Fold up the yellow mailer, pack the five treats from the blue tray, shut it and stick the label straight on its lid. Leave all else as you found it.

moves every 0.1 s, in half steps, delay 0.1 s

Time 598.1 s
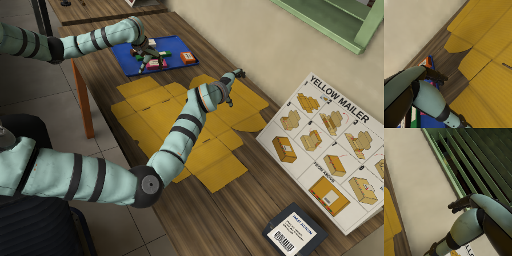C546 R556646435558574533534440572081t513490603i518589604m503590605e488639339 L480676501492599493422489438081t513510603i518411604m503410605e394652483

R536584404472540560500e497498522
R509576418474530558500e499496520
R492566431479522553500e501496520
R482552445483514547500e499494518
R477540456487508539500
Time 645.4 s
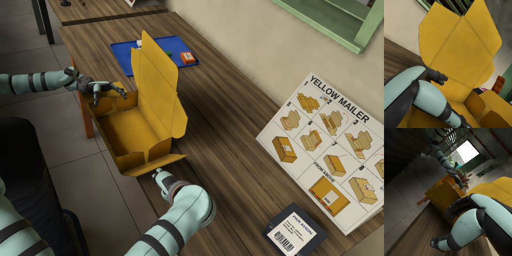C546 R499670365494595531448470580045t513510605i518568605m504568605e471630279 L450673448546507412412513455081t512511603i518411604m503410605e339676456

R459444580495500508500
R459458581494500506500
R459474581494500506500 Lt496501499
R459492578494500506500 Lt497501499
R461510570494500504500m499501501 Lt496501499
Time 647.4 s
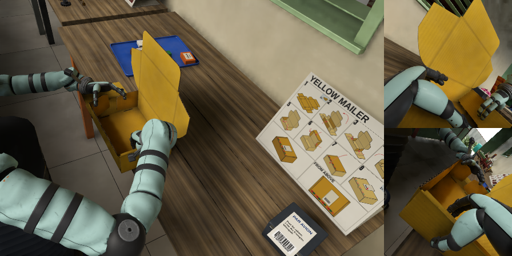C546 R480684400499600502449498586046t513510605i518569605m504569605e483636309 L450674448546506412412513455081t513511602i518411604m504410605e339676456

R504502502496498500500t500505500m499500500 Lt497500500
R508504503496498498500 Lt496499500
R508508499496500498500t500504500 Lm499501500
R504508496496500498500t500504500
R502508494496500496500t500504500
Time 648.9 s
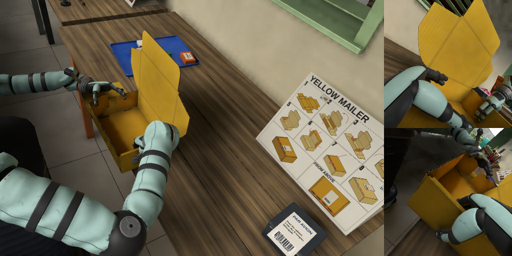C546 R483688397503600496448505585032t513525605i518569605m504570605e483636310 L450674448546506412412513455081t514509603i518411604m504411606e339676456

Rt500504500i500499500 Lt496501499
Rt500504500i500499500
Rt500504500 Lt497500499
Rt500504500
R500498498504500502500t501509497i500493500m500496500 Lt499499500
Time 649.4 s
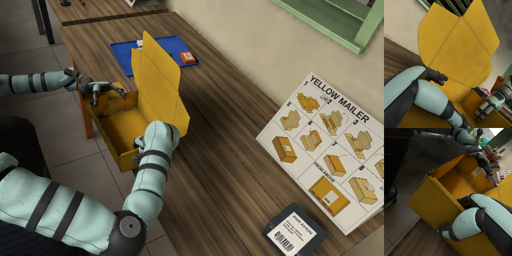C546 R484688397503600495448505585027t513530605i518570605m504570605e483636310 L450674448546506412412513455081t512510602i518411604m503411605e339676456

R500498496514500507500t502522490i500483498m500491499 Lt502500500m500499500
R500496496521500511500t504532480i499475494m500486497 Lt498499500
R500496496523500514500t504532481i499475494 Lm500499501
R500494498521500513500i499475493m500486496 Lt499501501
R498494498519500511500t504527484i500476494 Lt503502501
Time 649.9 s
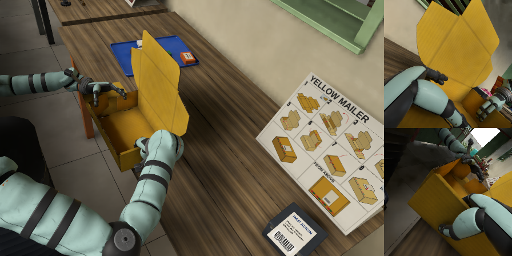C546 R484688397495599509448490585017t513537602i517566605m504567605e480640305 L450674448547506412412513455081t511509602i518411604m504410605e339677456

R498496498516500507500 Lt503501501m499501500
Rt505527483i500482495m500493498 Lt501501500m499501500
R498494500 Lt497500500
Ri499485496m500496499 Lm499501500
hold
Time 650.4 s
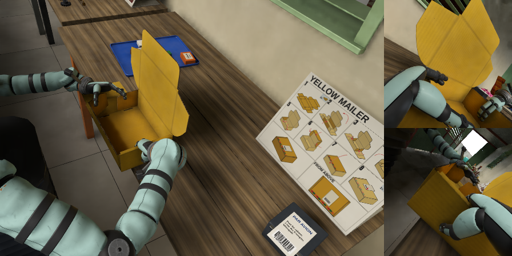C546 R484688397490598517449481584009t513537603i518558604m504559604e478642303 L450674448547506412412513455081t515511603i518411604m504410606e339676456

Lt496500500
hold
R496494502502500502500t504524487i500489496m500498499
R496496502488500495500t502517492i500494498m500501500 Lt496499500
R496498504479498487500t502511495i500497499m500502500
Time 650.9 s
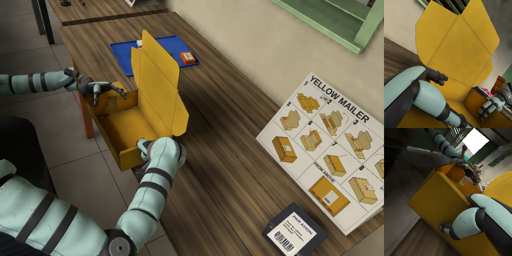C546 R484688397492599514450484585009t513538602i517559605m504560604e478642304 L450674448547507412412513455081t514511603i518411604m503411606e339676456

R494500506473498484500t501506498i500498500m500502501
R494498506475500486500t501503499i500498500 Lm500500499
R496498504487500491500t501502499i500499500m500502500
R498498500t501504499i500498500m500499500 Lt497501499
Ri500499500
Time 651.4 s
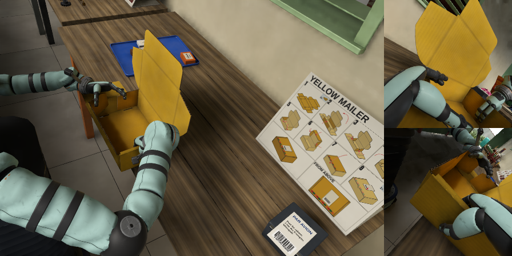C546 R484688397503600495448506585013t513536603i517561605m504563604e483636310 L450674448546507412412513455081t513510604i518411604m504411605e339676456

Rt500504499m500499500
Ri500499500 Lt497502499
Rt500503499
Rt501509497i500495499m500498500 Lm499499501
Rt502520491i500487497m500494499
Rt504531481i500479493m500490497 Lt497501499
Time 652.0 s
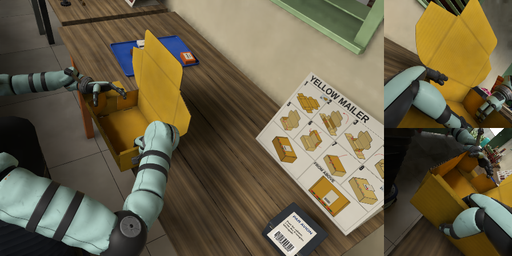C546 R484688397503600495448506585011t513537603i517561605m504562605e483636310 L450674448546507412412513455081t513511603i518411604m504410605e339676456

hold
Rt505530482i499480493m500491497 Lt496500499
Rt504526484i499481493m500492498
R498496500504500502500 Lt498499499m499501500
R500496498514500507500 Lt500499500
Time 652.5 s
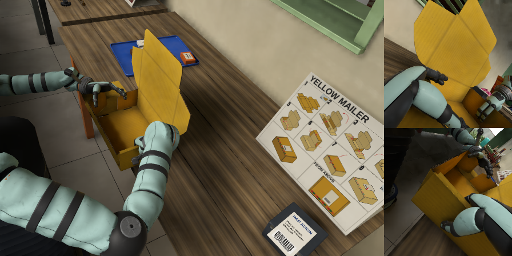C546 R484688397503600496448505585004t513542602i517557604m503558604e483636309 L450674448546506412412513455081t509511602i518411604m504410605e339677456

R500496498521500511500 Lt502498500
R500494496523500514500 Lt502500502
R500494496521500513500 Lt502500501
R500494498519500511500 Lt502501501
R498492500517500509500 Lt499501500
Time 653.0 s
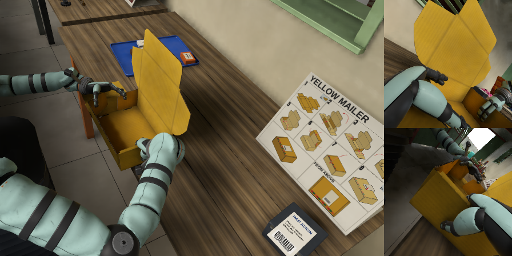C546 R484688397493599511449487585003t512541603i518556604m503557604e480640305 L450674448547506412412514455081t512510603i518411604m504410605e339677456

R498492500514500507500t505529481i499484494m501495497 Lt499501500
hold
Rt506531481i500486495
Lt498499500
Lt497499500
hold
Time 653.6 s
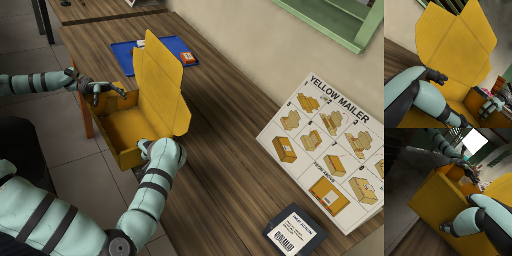C546 R484688397491598516450481585004t513538604i518554604m504555603e478642303 L450674448547506412412513455081t514510603i518411604m503410605e339676456

R496494500506498504500t505529483i499488496m500498499
R494498504498498500500t504523488i499492498m499500500 Lm499501499
R491504509488498493500t503519491i499495499m499501500e513486519 Lt497501499
R492508507483498491500t503516493i499496499
R496510502481500489500t502512495 Lt497501499m499499500
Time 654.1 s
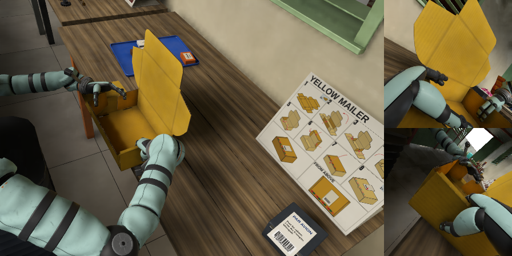C546 R484688398494599510449488585004t513540603i518556604m503557604e480640306 L450674448546507412412513455081t513510603i518411604m503412605e339676456

R496516500483500491500t503510496i500495499m500499500
R496522500484500493500t503508497i500495499 Lt497501499
R498524498490498495500t503507497i500496499m500499500
R500526496494498498500t501510495m501500500 Lt498500499m500499500
R500524496t501510495i500497499m500501500 Lt499499500
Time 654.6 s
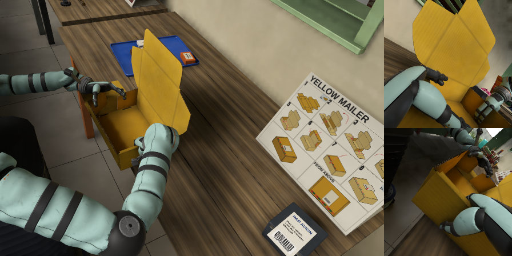C546 R483690398502600497448504586005t513539603i518557604m503558604e483636310 L449674448546507412412513455081t510510602i518411604m503411605e339676456

R500522494t501511496
Rt501510496 Lt501499501
R500522494500500500500i500498500 Lt502500501
Lt502501501
Lt503501500
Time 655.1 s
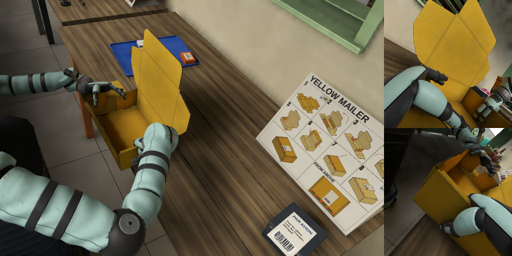C546 R483691398503600496448505585007t513539603i518557604m503559604e483637311 L449674448547506412412514455081t511509603i518411604m504410605e339677456

Lt500501500m499499501
Lt499501500
hold
Rt501509497 Lt499496501i500501500m499502500
R500510496t500504499i500499500 L505498492t499489501i500506501m500508499
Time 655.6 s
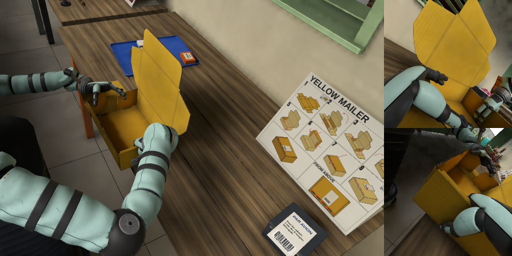C546 R483691398503600496448505585007t513539603i518557604m503559604e483637311 L449674448547506412412513454081t514510603i518411604m503410606e339676456

R500498500t500499500i500501500 L509498487t498484501i500512501m500513499
R500494502m500501500 L511500483i500514501
Rt500499499i500502500m500502500 L509498479t498489500i500512500m500512500
R498494498t500499499i500502500m500503500 L505490482t498496500i500510500m500511501
R498490498t500497499i500504500m500505500 L499480492t498496500i500504500m500505500
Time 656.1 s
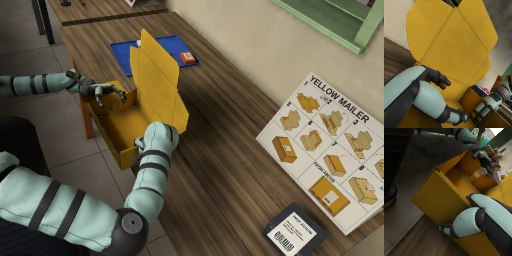C546 R483690399503600495448505585011t513536604i518558604m503560604e483636311 L452674445546507412412513455054t514493605i518427605m503425605e340677456

R498462500502500500500t500482500i500510501m500511501 L477472513i500503500m500505500
R498426502504500502500t500475501i500515501m500514501 L449466539t500490499i500505499m500502499
R496408502506500504500i500511501m500510501 L430468558502502498500t500501500i500501500m500501500
R496404504506498504500i500505500m500504501 L424478565506502496500t500501500m500501500
R482426529i500499499m500499500 L436490554516504493500t500503500
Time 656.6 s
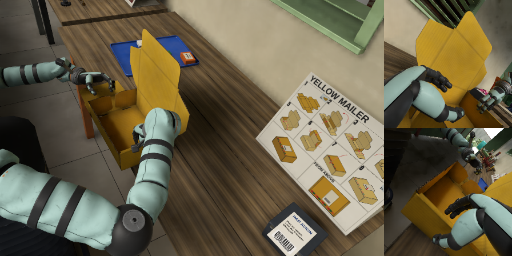C546 R483674399501600499448502585047t513513604i518573606m503574605e485629309 L441667454546508412412514455043t513487605i518433605m503431605e332673460

R464454564i500497500m500497500 L456496535527506490500
R455486583i500496500m500496500 L471500522531508488500
R452514587498500500500m500496500 L479502513533508488500
R464548568m500496500 L482502507535508488500
R478578537 L482502507535508488500
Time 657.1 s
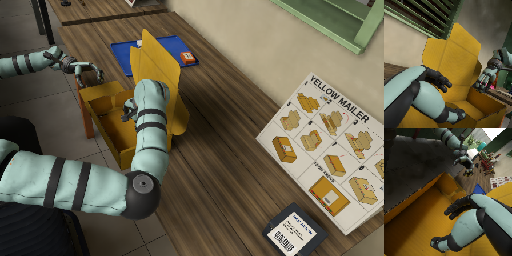C546 R473669418501600498447502585046t513510604i518569605m503570605e488626326 L430667462543527414412533467045t513489604i518432605m504432605e326669462

R489598513 L482502505535508488500
R496604500 L484502503533508490500
R498580496 L484502505533508490500
R498542496 L484502507535506488500
R498516498 L482502505535506488500
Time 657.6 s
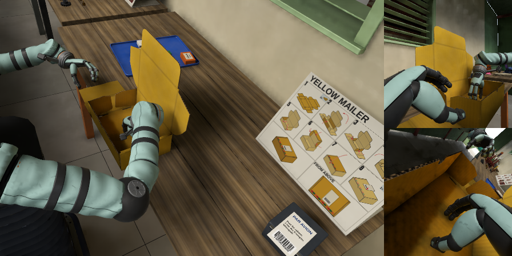C546 R471692421500600498447502585045t513510604i518568605m503568605e482640332 L426669464541550424414550487045t513489604i518432605m504432605e324668463

L482502505533508488500
L484504507533508488500
L484504505533508488500
Rm501502501 L484504505533508490500
Ri500502500 L484504505535508490500
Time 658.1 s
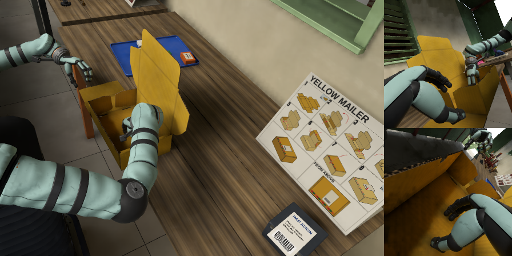C546 R471692422500600499447500585044t513510604i518567605m503567605e482641331 L420672467543569442421560513045t513489604i518432605m504432605e322667462

L482502505535506488500
Rm500503501 L482504505533506488500
L482504505533508488500
Ri499502501 L484504505535508490500
L484504505535508490500
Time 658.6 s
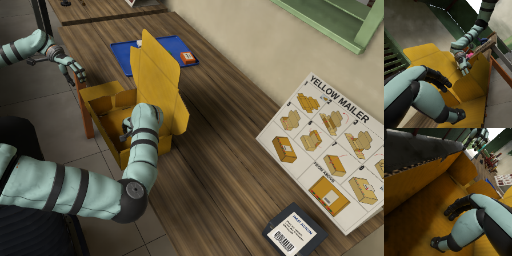C546 R471692422500600500447500585044t513510604i518567605m503567605e482641331 L416674469548579462429560536045t513489604i518432605m504432605e319667460

Ri499503501m500503501 L482504505533508488500
L482504505533506488500e493508480
Ri500503500m501503501 L482506505533506488500e493508478
L482506505535508490500e493506480
L482506505535508490500
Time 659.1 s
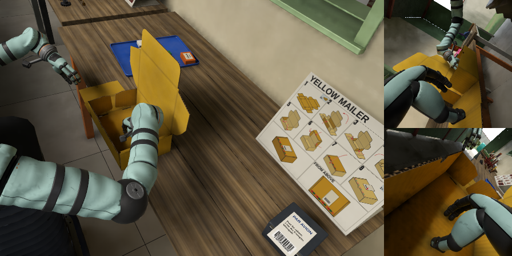C546 R471692422500600500447500585045t513510604i518568606m504568605e482641331 L411676472556582488439550562045t513489604i518432605m504432605e316668454

Ri500503500m500503501 L482506507533506488500
L482506505533506488500
L484506505535508490500
L482506505535508490500
Ri499504500 L482506507533506488500
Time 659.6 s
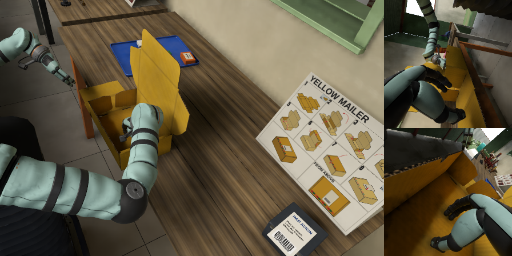C546 R471692422500600500447500585045t513510604i518568605m504568605e482641331 L406678474564576510449533579045t513489604i518432605m504432605e314670447

L482508507533506488500
L484510505533508488500
Ri500503500 L484514507533506490500
L491540511531502490500e521522447
L505570516527498488500e538528440
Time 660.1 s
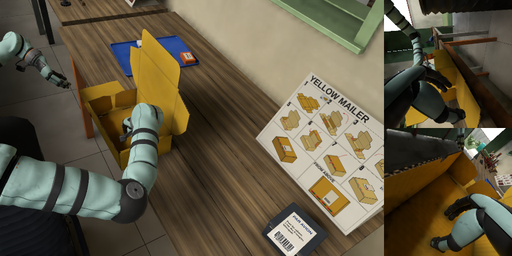C546 R471692422500600500447500585045t513510604i517569605m504568605e482641331 L402684477573562529456511589045t513489604i518432605m504432605e315673435

L517588517521496489500e529518460
Rm499503501 L519594517515494491500e513508483
Ri500502500 L513568511508494495500e504504494
L504528504
Ri501502500 L500504500
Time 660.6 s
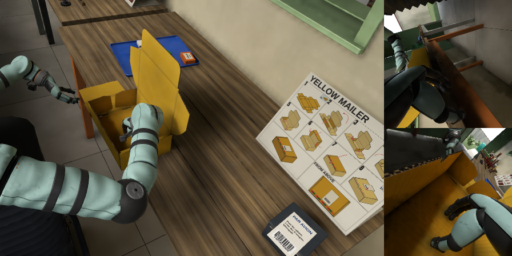C546 R471692422500600500447500585045t513510604i517569605m504568605e482641331 L406703481576552538453504588045t513489604i518432605m504432605e319676429

hold
Ri501501500
hold
L508496505
L535496520
Ri501500501 L550486531
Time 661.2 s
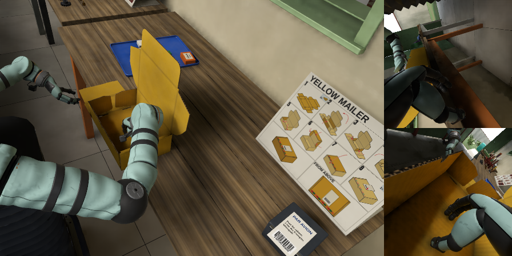C546 R471692422500600500447500585046t513510604i518569605m503568605e482641331 L408703482576553538453504588045t513489604i518432605m504432605e322677432

Rm500504502 L531458524496504502500
L509432513492508501500
L501418508486512507500
L502416504481514511500e484466585
Ri500499500 L506430494483510513500
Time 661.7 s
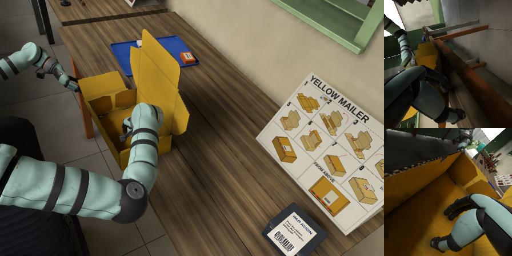C546 R471692422500600500447500585046t513510604i518569606m503568605e482641331 L414688487576559528459509591045t513489604i518432605m504431605e320672451

L511446489485506513500m499501500
L511450485485506511500
L515448479485506513500
L526440466481506519500
Ri499500499 L537432448476504525500m500499500
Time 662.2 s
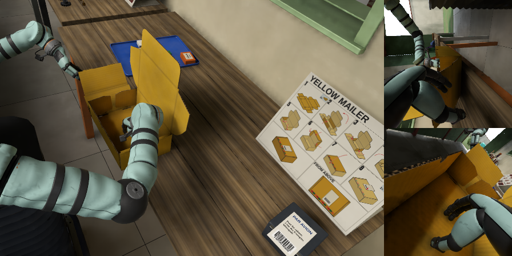C546 R471692422500600500447500585045t513510604i518568606m503568605e482641331 L417673483568572514463518591045t513489604i518432605m503433605e320662468

L542436435476504529500e543456575
L545444429476504529500
L549456425478502529500
L551470425480500529500m500498500
L559486432482498529500
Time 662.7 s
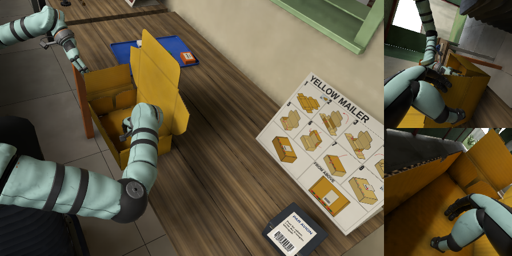C546 R471692422500600500447500585045t513510604i517568605m503568605e482641331 L427660466548588497459526588045t513489604i518432605m503433605e332652484

Rm499505501 L566502442486498527500e601494525
L563524456486500527500
L554540465486500527500
Ri501500501m500505502 L543548481486500525500
L535550492491500521500m500501500
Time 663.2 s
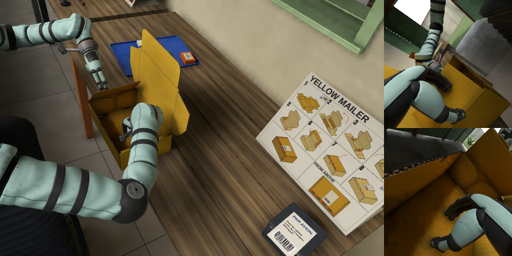C546 R471692422500600500447501585045t513510604i517568605m503568605e482641331 L443664452522596484451526583045t513489604i518433605m503431605e356650491

Ri501499501 L526550500499498514500
L518548503509498509500
L512544503518500507500
L508538503521500509500
Ri501499500 L504534500523500514500
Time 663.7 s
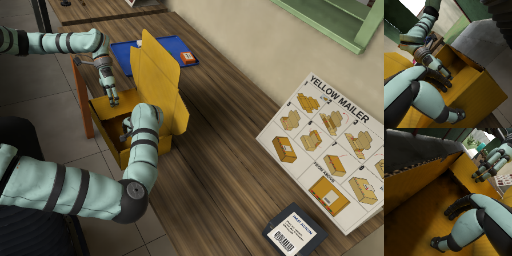C546 R471692422500600500447500585045t513510604i518569606m503568605e482641331 L449679451508599487448515584045t513489604i518432605m504431605e366652489

L502528498519498513500i500501500
L500512500512498507500
L498502500m500501501
hold
Ri500498499
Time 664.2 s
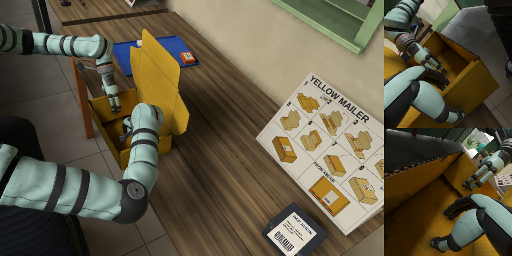C546 R471692422500600500447500585045t513510604i518569606m504568605e482641331 L450684452501600499447502584045t513489604i518431605m503431605e369650489

Lt500499500m500501500
L500500502502500500500t500495500i500500499
Ri500501500 L502504504504502502500i500500499
L502506504t500495500i500499500
L498508504504500502500t500496500i500500501
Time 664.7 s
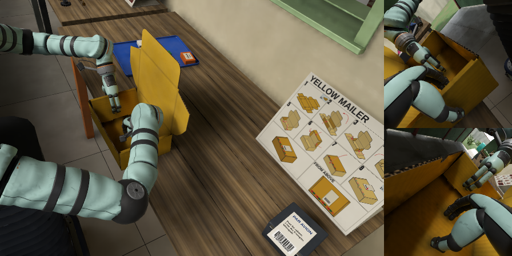C546 R471692422500600500447500585045t513510604i518567605m503569605e482641331 L450685452500600500447500585042t513485604i518431605m504432605e370650489

L496508506t500496500
L496508506504500502500t500496500e502506494
Rm500504501 L496508506504500502500t500496500
L496506506i500499500
L496504506t500497500
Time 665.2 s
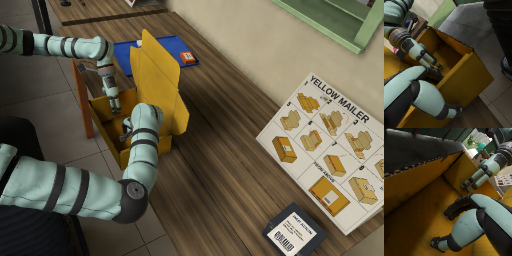C546 R471692422500600500447500585045t513510604i518568605m503569605e482641331 L449687454498600503447497585037t513480605i518431606m503432605e369651488

L496504506t500497500
L496504506t500497500
L496500504504500502500t499497500
Ri499501501 L498498502t499497500
Rm500504502 Lm500501500
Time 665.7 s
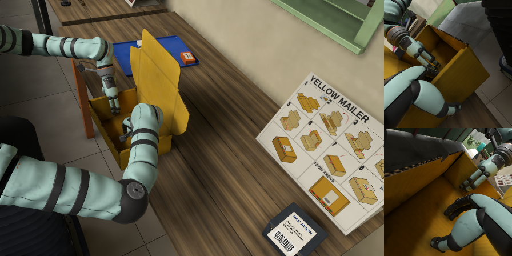C546 R471692422500600500447500585045t513510604i518568605m503569605e482641331 L448688455498600504447495585034t513477605i518430606m503431605e368651489

Lt500497500m500501500
Lt500497500
Rm500503501 Lt500497500
Lt500497500
Lt500497500m500501500
Rm501503501 Lt500497500
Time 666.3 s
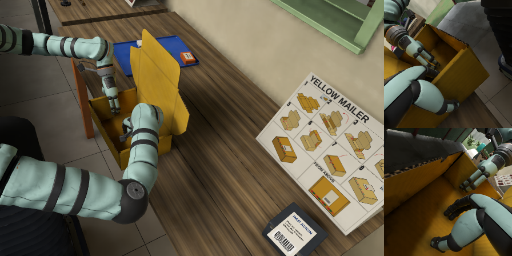C546 R471692421500600500447500585045t513510604i518567606m503569605e482641331 L448688455497600505447495585028t513471605i518430606m503431605e369651489

L498500502492500495500t500496500
L498498504483498491500t501493497i500505499m500504499
Ri500502499 L498498504479498487500t502480491i500515498m500509498
L498496502477500484500t504469482i499523495m500514496
L498494500479500487500t504469482i499523495m500514496
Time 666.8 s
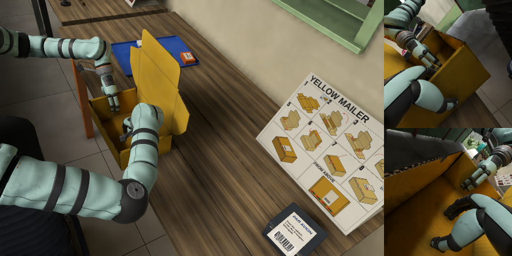C546 R471692422500600500447500585045t513510604i518568605m504568605e482641331 L448688456505600492447510584022t513468604i518433605m503433605e365653487

L498494500483500489500t504469482i499522495m500513497
Rm500504502 L500492498488500493500
Li500518495
Ri499501501 Li500515495m501507498
Rm500506502 Lm501505498
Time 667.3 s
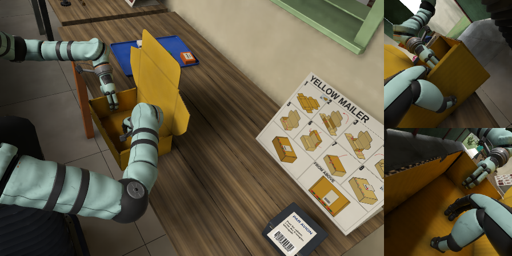C546 R471692422500600500447501585044t513510604i518569605m504566605e482641331 L448688456511598482448521583010t513464602i518441605m503441604e361656485

hold
Rm500507502
Ri500501500 Lt504474484i499512496
Rm500507502 L502492494508502505500t503480489i499507498m500502499
L503492492521502511500t502487494i500502500m500499500
Rm499508501 L503494490527500516500t501492496i500499500m500498500
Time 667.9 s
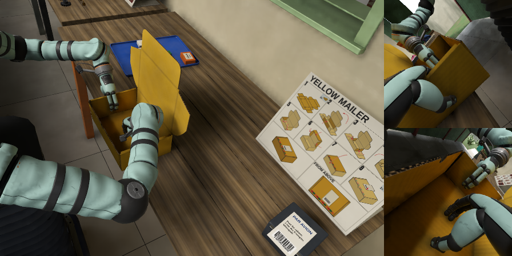C546 R471692422500600500447501585044t513510604i517568605m504567605e482641331 L448688456508599487448515584010t513463602i517441604m504440604e363654487

L505496490529500518500t501495498i500498500m500498500
Rm499509501 L505496492521500513500t500497499i500497500m500498501
Lt500498500m500498501
Lm500498500
Ri501500500m500507502 Lt501495499i500500501m499500500
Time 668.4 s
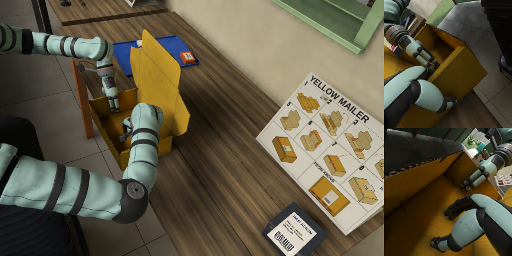C546 R471692422500600500447500585046t513510604i517569605m503568605e482641331 L448688456497600504447495585016t513466603i517438605m504437605e368650489

Lm500501500
Lt501495499
hold
R500498498500500500500
L500498498i500500499
Lt500495498i500501499m500501500
R498500498m500502500 Lt500496499
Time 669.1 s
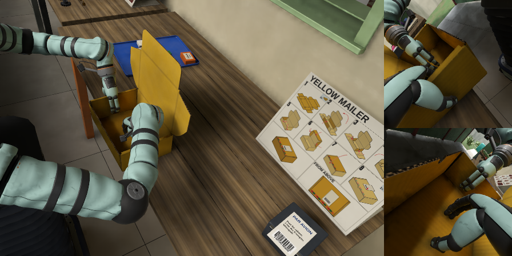C546 R471692422500600500447500585048t513510604i518569605m504572606e482641331 L448688456497600504447495585014t513465604i517438605m504438605e368650489

Rm500501500
Rm499500500
Rm500499500 L498496498
L498496496
Rm500498500
hold
Rm500498499
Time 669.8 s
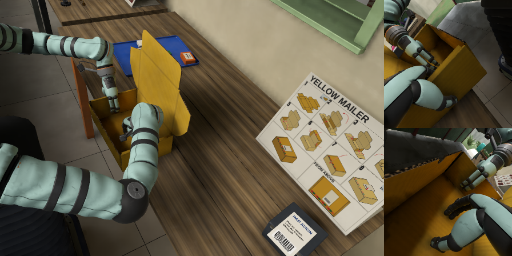C546 R471692422500600500447500585047t513510604i518569605m503571606e482641331 L448688455497600504447495585013t513464604i517438605m504438605e368650489

Rm500497499
hold
Rm500498500
Rm500498500 L498496498
L498494496
hold
Ri500499500 L498496498
hold
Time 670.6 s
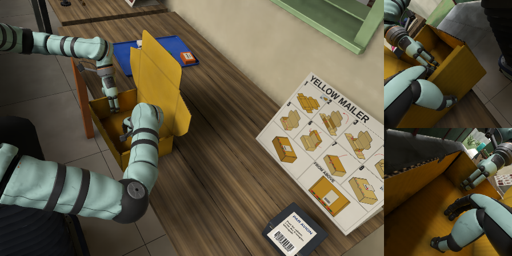C546 R471692422500600500447500585045t513510604i518568605m503567605e482641331 L448688455497600504447495585013t513463604i517438605m504438605e368650489

Ri499499500
Lt501491496i500506499m500504499
Lt502479490i500514497m500508498
Rm500501500 Lt504470481i500522494m500513496
hold
Lt504474483i499520493
Lm500510497
L498496498496500498500
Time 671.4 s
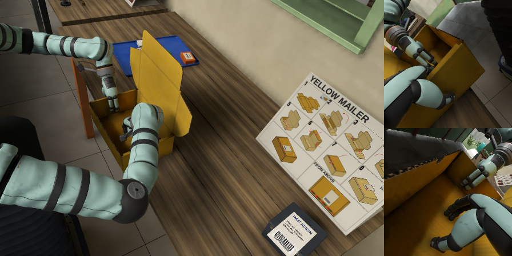C546 R471692422500600500447500585045t513510604i517568605m503568605e482641331 L448688455497600504447495585004t514458602i518442604m504442604e368650489

Rm500501501 L498496500489500491500
Ri500501500 L498496502481500487500
L496494502477500486500
L496494502479500487500
L498492500481500489500
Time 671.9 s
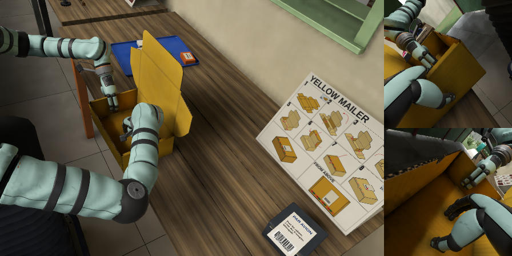C546 R471692422500600500447500585045t513510604i517568605m503568605e482641331 L448688455506599491447510584003t513458602i517442604m503442605e363653488

L498490498485500491500
L498490498490500493500t505471481i500516494m500507497
Rm500499500
hold
Rm500498500
hold
